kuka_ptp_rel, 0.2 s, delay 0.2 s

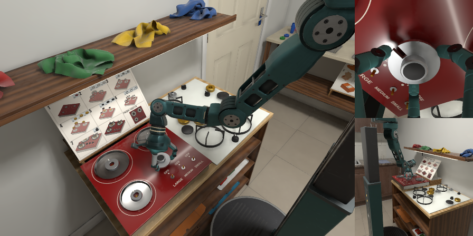R joints -29 23 69 40 -91 92, 423 272 101, 0 0 -100, 48 -88 0, 74, tips 0 -45 152, 39 23 152, -39 23 152. Torso joints 821. Base. Camera -42 585 834, 55 -50 -67, -71 -70 -6

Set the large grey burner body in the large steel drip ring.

PTP_REL {A1 -0.18, A2 0.54, A3 6.25, A4 -0.58, A5 -2.62, A6 -3.96}
GRIP(59.4)
